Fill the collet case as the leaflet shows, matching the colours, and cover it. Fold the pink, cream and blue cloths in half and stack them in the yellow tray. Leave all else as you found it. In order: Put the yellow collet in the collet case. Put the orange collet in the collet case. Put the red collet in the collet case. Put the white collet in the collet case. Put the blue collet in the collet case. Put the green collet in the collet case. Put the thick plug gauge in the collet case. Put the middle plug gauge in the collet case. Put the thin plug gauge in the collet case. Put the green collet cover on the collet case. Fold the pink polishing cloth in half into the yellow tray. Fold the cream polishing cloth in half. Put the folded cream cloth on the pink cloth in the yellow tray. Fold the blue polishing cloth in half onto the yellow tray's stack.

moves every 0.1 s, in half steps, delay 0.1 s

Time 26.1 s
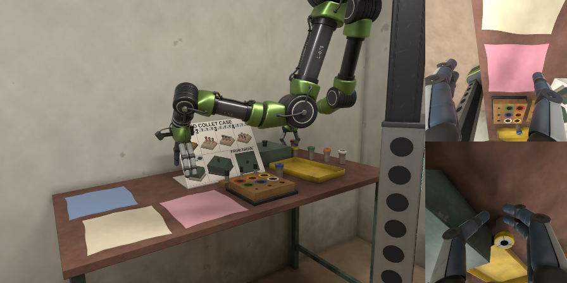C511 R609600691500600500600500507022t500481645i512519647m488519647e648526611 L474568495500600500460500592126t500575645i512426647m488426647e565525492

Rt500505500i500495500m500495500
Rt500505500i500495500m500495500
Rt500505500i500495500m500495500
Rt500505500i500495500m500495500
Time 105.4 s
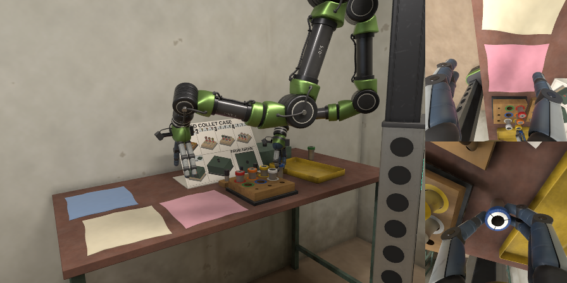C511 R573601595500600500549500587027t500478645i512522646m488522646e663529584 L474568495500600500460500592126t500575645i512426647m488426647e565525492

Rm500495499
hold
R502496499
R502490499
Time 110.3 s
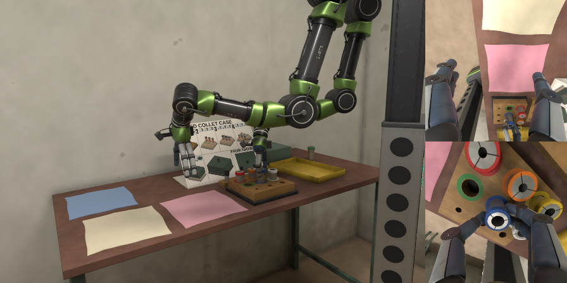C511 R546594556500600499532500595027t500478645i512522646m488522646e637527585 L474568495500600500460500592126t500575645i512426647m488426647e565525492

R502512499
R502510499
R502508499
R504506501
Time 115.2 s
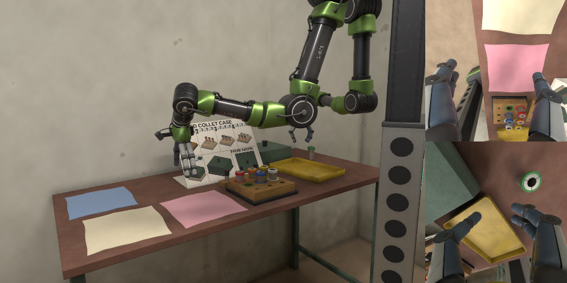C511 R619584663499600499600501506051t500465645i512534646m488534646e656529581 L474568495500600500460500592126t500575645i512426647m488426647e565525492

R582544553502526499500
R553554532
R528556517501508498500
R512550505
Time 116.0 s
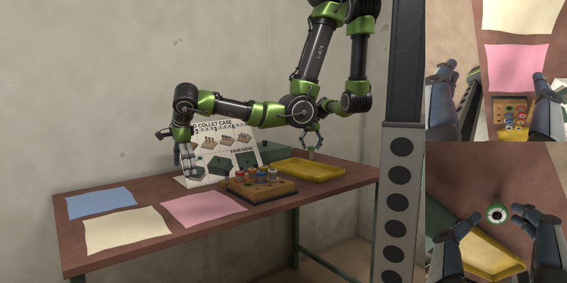C511 R634597674500600500599500490051t500465645i512534646m488534646e655529587 L474568495500600500460500592126t500575645i512426647m488426647e565525492

R502516499
hold
hold
hold
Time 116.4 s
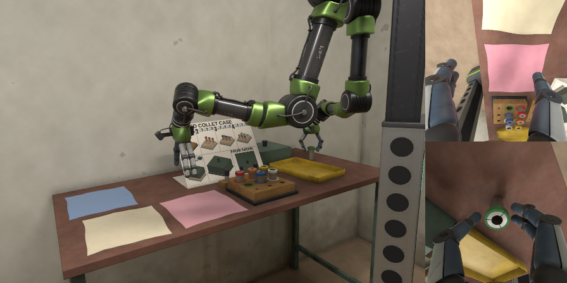C511 R634600674500600500599500490051t500465645i512534646m488534646e655529587 L474568495500600500460500592126t500575645i512426647m488426647e565525492

hold
hold
R502500499
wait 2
R502500499t500502500i500499500m500499500
Rt500511498i500492499m500492499
Rt500503500i500498500m500498500
Rt500512498i500490499m500490499
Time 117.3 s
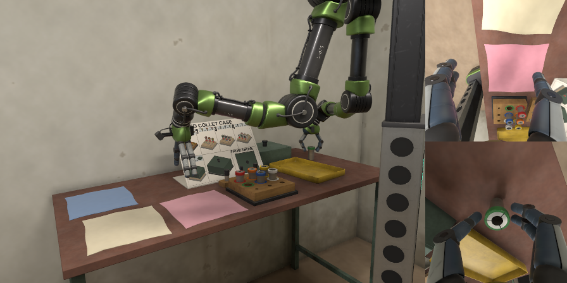C511 R634601674500600500599500490047t500468645i512532646m488532646e655529587 L474568495500600500460500592126t500575645i512426647m488426647e565525492

Rt500497501i500501501m500500501
Rt500497501i500501501m500501501
Rt500498501i500501501m500501501
Rt500506499i500495499m500496499
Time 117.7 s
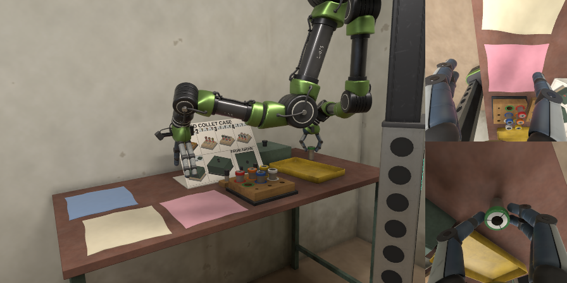C511 R634601674500600500599500490040t500472645i512528646m488528646e655529587 L474568495500600500460500592126t500575645i512426647m488426647e565525492

Rt500502500i500498500m500498500
Rt500506499i500494499m500494499
Rt500501501i500498501m500498501
Rt500506499i500495499m500496499
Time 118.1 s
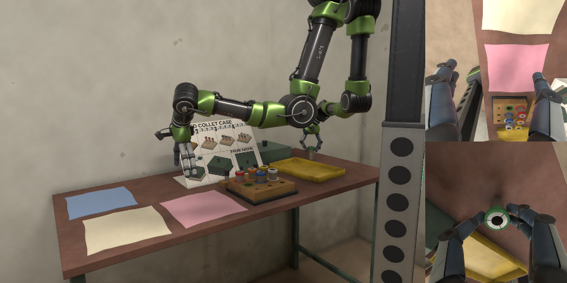C511 R634601674500600500599500490032t500475645i512525646m488525646e655529587 L474568495500600500460500592126t500575645i512426647m488426647e565525492

Rt500513496i500490497m500491497
Rt500514495i500490497m500490497
Rt500516494i500487496m500488496
Ri500487496m500487496
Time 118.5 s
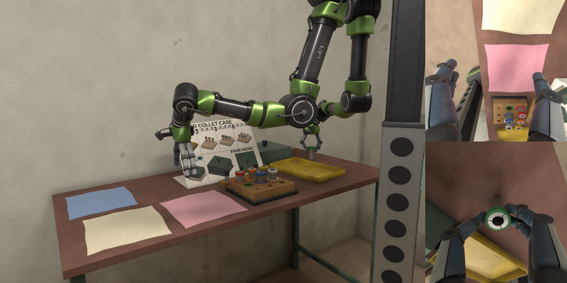C511 R634601674500600500599500490027t500479644i512523646m488523645e655529587 L474568495500600500460500592126t500575645i512426647m488426647e565525492

Rt500517494i500484495m500485496
hold
hold
Rt500516494i500486496m500486496
hold
Rt500515495i500487496m500488496
Rt500514495i500488496
Rt500513496m500489497
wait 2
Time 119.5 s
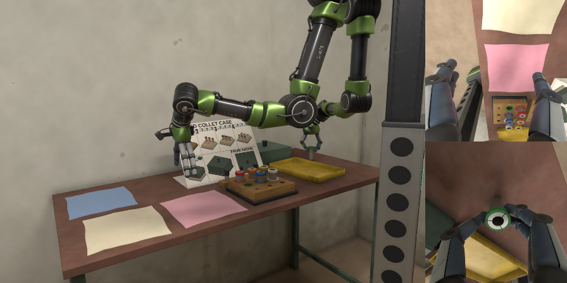C511 R634601674500600500599500490026t500479644i512522646m488522646e655529587 L474568495500600500460500592126t500575645i512426647m488426647e565525492

hold
R499496498t500513496i500489497m500490497
Rt500512496i500490497
hold
Rt500511496m500491497
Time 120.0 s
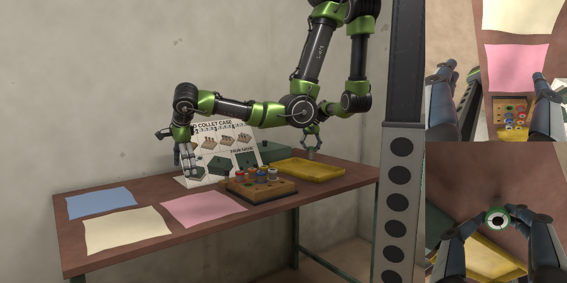C511 R634601674500600500599500490026t500479644i512522646m488522646e655529587 L474568495500600500460500592126t500575645i512426647m488426647e565525492

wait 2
R502490499
R502482499
R502468499
R502452499
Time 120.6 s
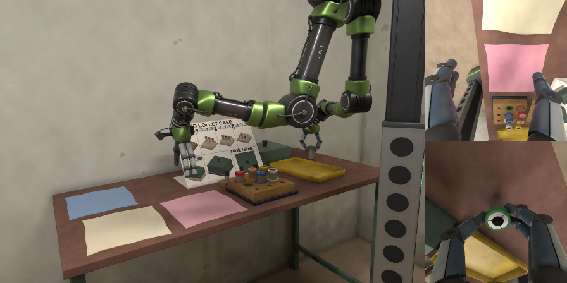C511 R634599674500600500599500489026t500479644i512522646m488522646e655529587 L474568495500600500460500592126t500575645i512426647m488426647e565525492

R502420499
R499394498
R486382489501496502500
R468390476500490500500
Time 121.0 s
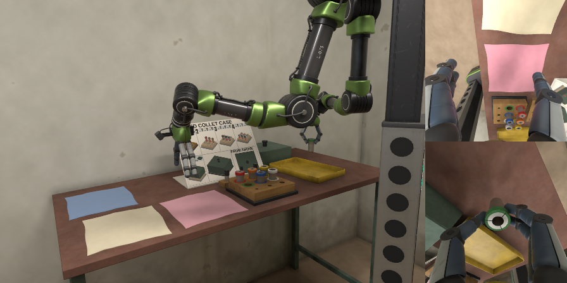C511 R634587674500600500599500490026t500479644i512522646m488522646e655529586 L474568495500600500460500592126t500575645i512426647m488426647e565525492

R439422457500480500500
R416456441500472500500
R401482427498466501500
R397492418498464501500
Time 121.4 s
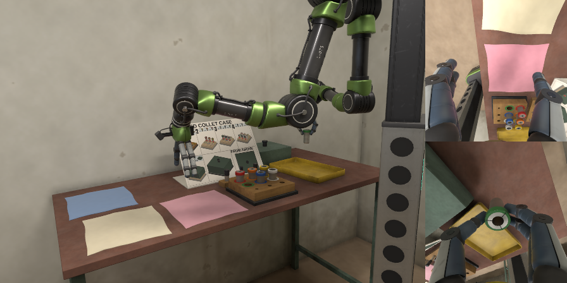C511 R623575667500600501600500501026t500479644i512522646m488522646e655529583 L474568495500600500460500592126t500575645i512426647m488426647e565525492

R399496411499462502500
R403498405501462502500
R409498402501462502500
R410498399499462502500
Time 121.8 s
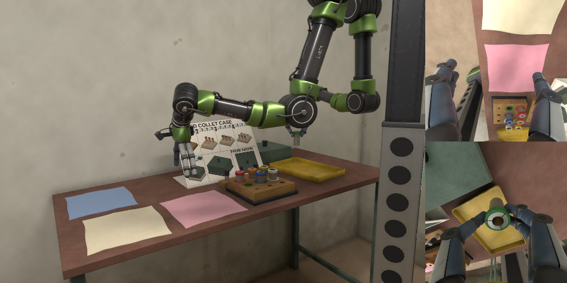C511 R607575653500600501598499521026t500479644i512522646m488522646e658529578 L474568495500600500460500592126t500575645i512426647m488426647e565525492

R412498399499462502500
R413498396499462502500
R415498394498462501500
R416498393498462501500
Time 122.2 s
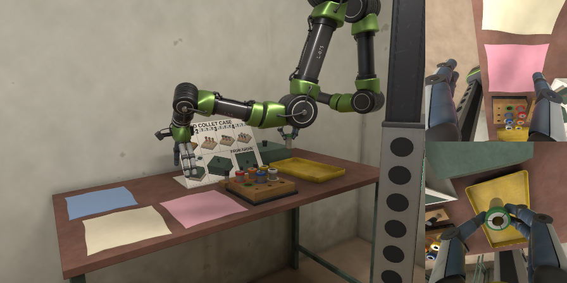C511 R592575637500600501591499541026t500479644i512522646m488522646e662528577 L474568495500600500460500592126t500575645i512426647m488426647e565525492

R418498393499464502500
R418498393499466502500
R422498390499468502500
R421498388499468502500
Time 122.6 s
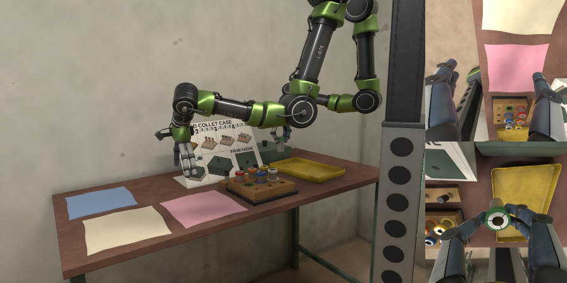C511 R579575620500600501581499559026t500479644i512522646m488522646e664528580 L474568495500600500460500592126t500575645i512426647m488426647e565525492

R425498387499470502500
R425498387499470502500
R427498386498472501500
R426498384498472501500
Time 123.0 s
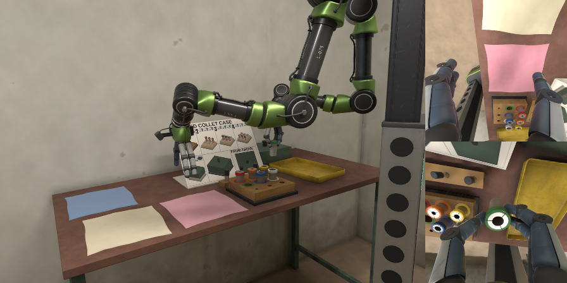C511 R566575601500600501570499572026t500479644i512522646m488522646e661529585 L474568495500600500460500592126t500575645i512426647m488426647e565525492

R428496384498472501500
R428496384499472502500
R427496386499472502500
R427496386499474502500
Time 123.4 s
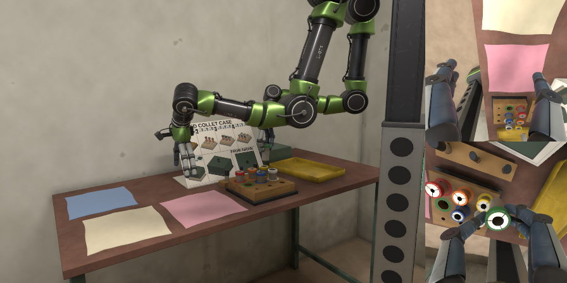C511 R554575583500600501558499582026t500479644i512522646m488522646e652529587 L474568495500600500460500592126t500575645i512426647m488426647e565525492

R427496386498474501500
R427496386498474501500
R427496386498472501500
R430500389498472501500
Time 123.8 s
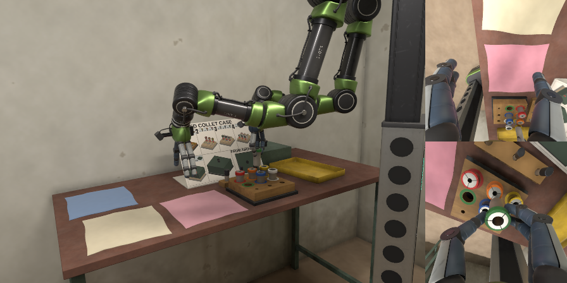C511 R542575565500600501545499589026t500479644i512522646m488522646e638528586 L474568495500600500460500592126t500575645i512426647m488426647e565525492

R443518404499476502500
R458536427499484502500
R477550457499490502500
R491550482
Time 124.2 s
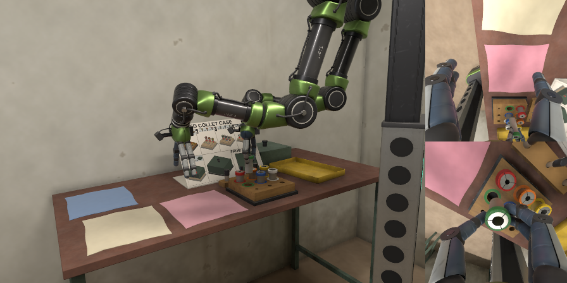C511 R533579550500600500534500594026t500479644i512522646m488522646e625524582 L473568495500600500460500592126t500575645i512426647m488426647e565525492

R499536496
hold
hold
hold
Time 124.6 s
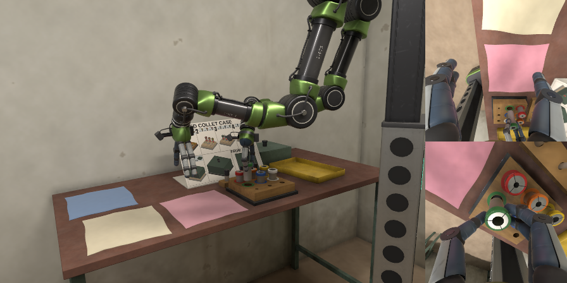C511 R532585548499600500532500595026t500479644i512522646m488522646e623523581 L474568495500600500460500592126t500575645i512426647m488426647e565525492

hold
hold
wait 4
R504500501
R505504503
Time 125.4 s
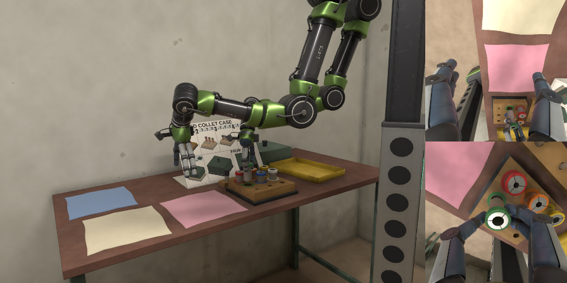C511 R532585548499600500532500595026t500479644i512522646m488522646e623523581 L474568495500600500460500592126t500575645i512426647m488426647e565525492

R507508502
R505510503
R504510501
R502510501
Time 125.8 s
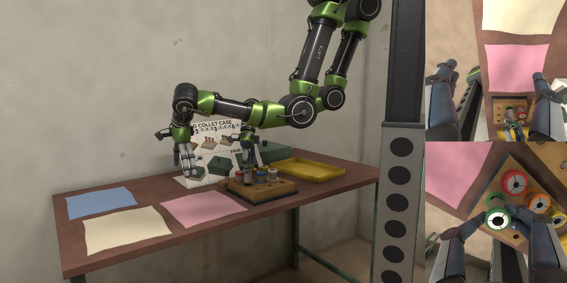C511 R532587549500600500532500595026t500479644i512522646m488522646e623524581 L474568495500600500460500592126t500575645i512426647m488426647e565525492

R502510499500500500500
R502512499
R502512499
R504512501
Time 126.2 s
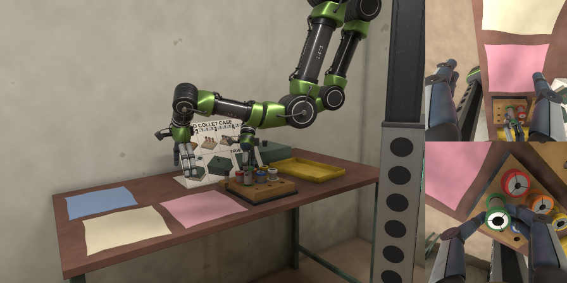C511 R532590549500600500532500595026t500479644i512522646m488522646e623523581 L474568495500600500460500592126t500575645i512426647m488426647e565525492

R504512501
R504512501
R502512501
R502512501
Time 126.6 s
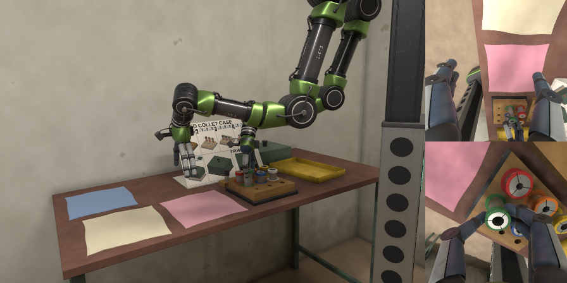C511 R532592549500600500532500595026t500479644i512522646m488522646e623523581 L474568495500600500460500592126t500575645i512426647m488426647e565525492

R502512501
R502510499
R502510499
R504510499
